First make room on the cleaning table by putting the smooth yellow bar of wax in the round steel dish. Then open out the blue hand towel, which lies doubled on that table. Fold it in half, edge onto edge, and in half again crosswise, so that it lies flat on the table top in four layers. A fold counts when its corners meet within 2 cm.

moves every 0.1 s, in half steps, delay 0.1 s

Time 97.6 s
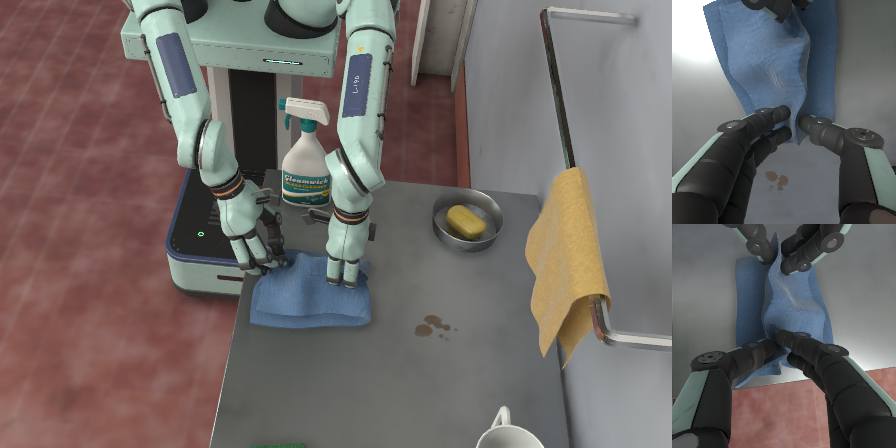C550 R484769457542589482476492403007t500477675i515498676m485515676e423679547 L518769449500600499520501598008t500530676i515499677m485500677e524677536

hold
R501510503t500504499 L500508500
R500520504 L500514500
R500526504m500499500 L500518500
R501522503t500505499 L500518500
R501514503
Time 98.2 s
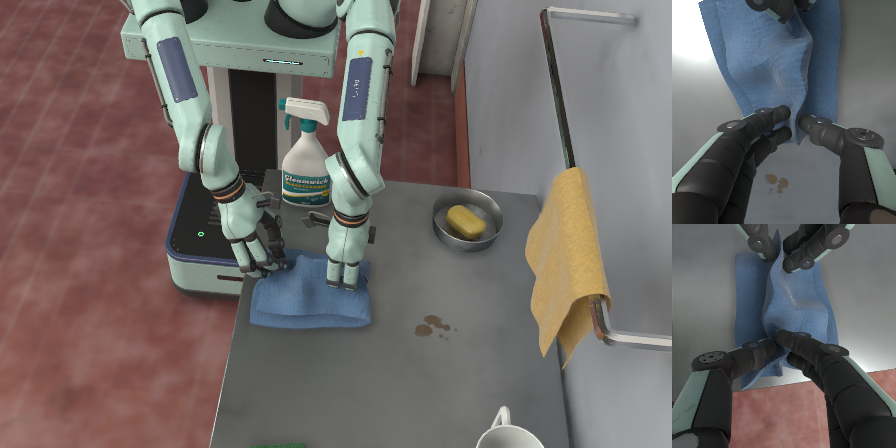C550 R485773457542589483476492403006t500478675i515498676m485514676e423681546 L518772449500600499520501598008t500530676i515499677m485500677e524679535

hold
Rm500499500
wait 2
Rt500502499i500501500m500502500
Rt500492501i500519503m500513502
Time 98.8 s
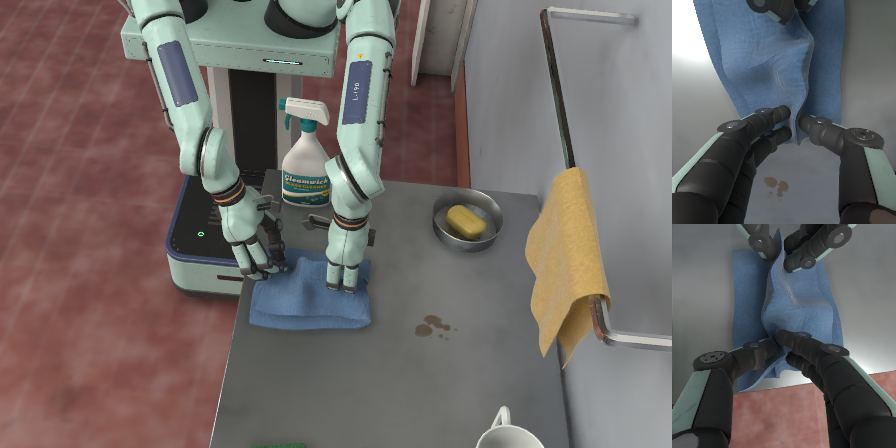C550 R485775458542589482476492403006t500478675i515499676m485514676e423681546 L518773449500600499520501598008t500530676i515499677m485500677e524679535

Rt500481501i500536502m500525502
Rt500477502i500539502m500527502
Rt500480501i500527500
Rt500490500i500516499
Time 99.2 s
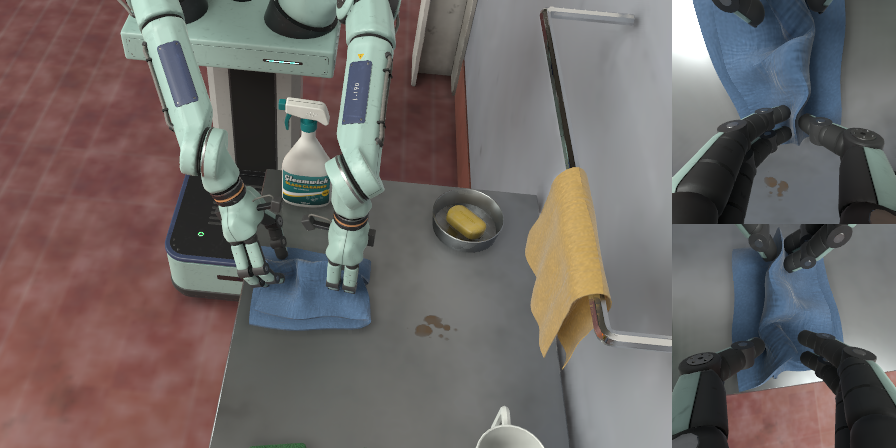C550 R485775458542589483476492403059t500457677i515536679m485540678e423681546 L518773449500600499520501598008t500530676i515499677m485500677e524679535

Rt500498500
hold
hold
hold
hold
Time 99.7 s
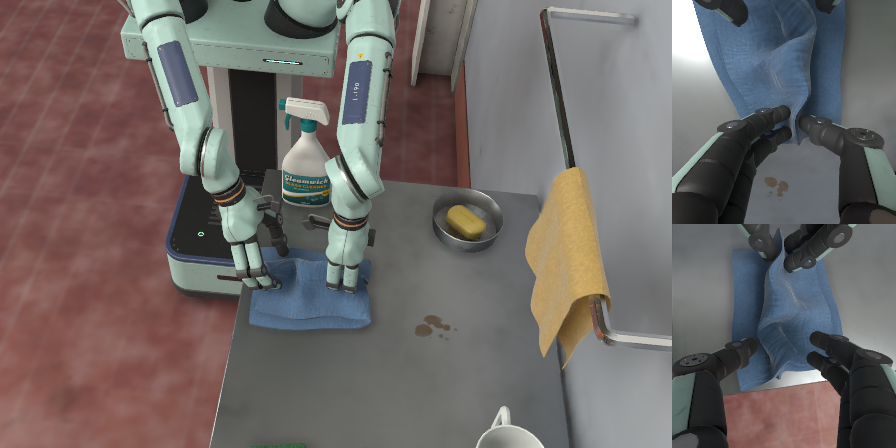C550 R485775458542589482476492403066t500455677i515543678m485543678e423681546 L518773449500600499520501598008t500530676i515499677m485500677e524679535

hold
R498498499t500497500i500504500m500504500 L499500497500504500500
R496496500t500495500i500505500m500505500 L498500495500508500500
R494496499m500505500 L496500494500512500500
R495496502 L496500494500516500500
R495496502 L497500492500516500500
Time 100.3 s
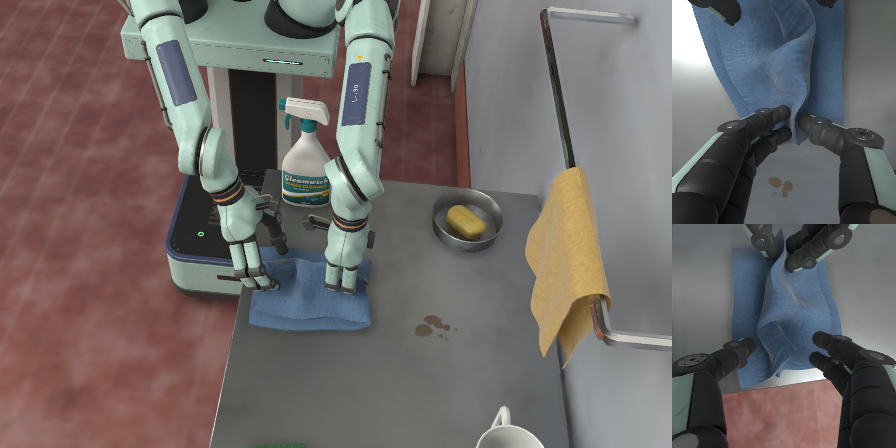C550 R484774458542589482476492403074t500451677i515547678m485548678e423680546 L518773448500600499527501596007t500530676i515500677m485500677e523681534

R496496500 L497500492500516500500
R496496500 L498500495500514500500
R496496500 L498498495500512500500
hold
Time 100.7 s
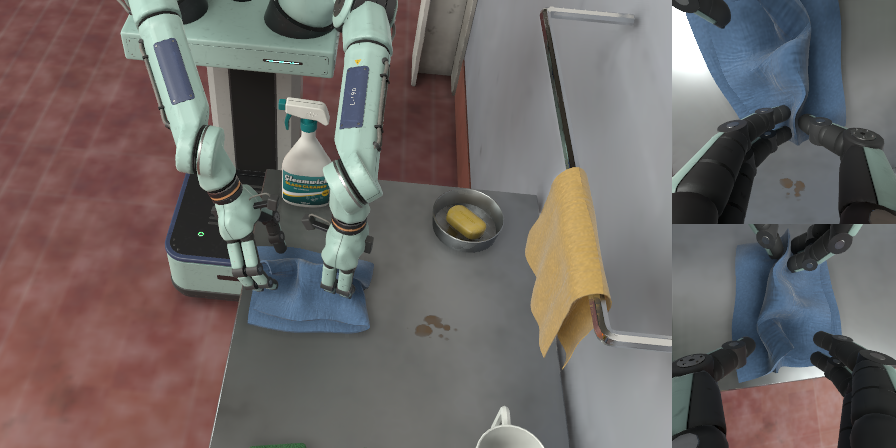C550 R483773458542589482476492403075t500450677i515548678m485548678e422679547 L517773447500600499537501593007t500530676i515500677m485501677e522683533

hold
hold
R500490500t500502500i500498500m500498500 L500506500m500504498
R500480500t500505500i500495500m500495500 L500508500t500497499i500494500m500494500
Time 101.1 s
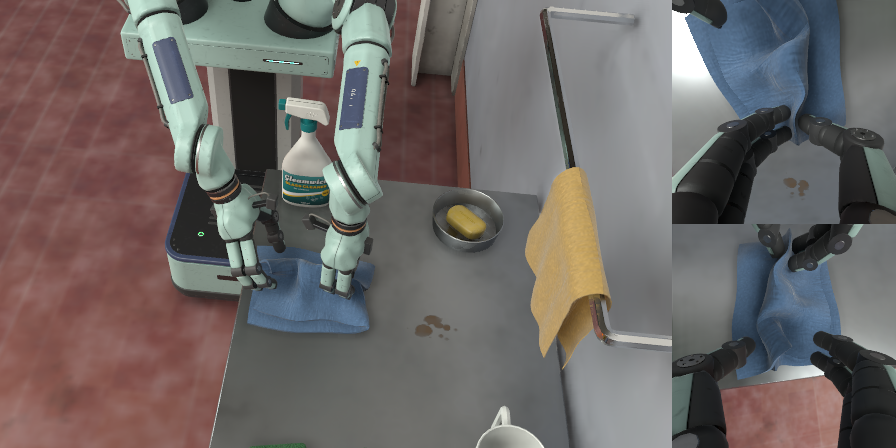C550 R483773458542589483476492403075t500450677i515548678m485548678e422679547 L517773446500600499539501592007t500530676i515500677m485501677e522684533

R500474500t500509500i500491500m500491500 L500500500t500505501i500478502m500478502
R499474502t500511500i500489500m500489500 L500484500t500510501i500472501m500472501
R499472502t500511500i500488500m500488500 L500452500t500511501i500468501m500467501
R499472502t500511500i500488500m500488500 L498426499500498500500i500478500
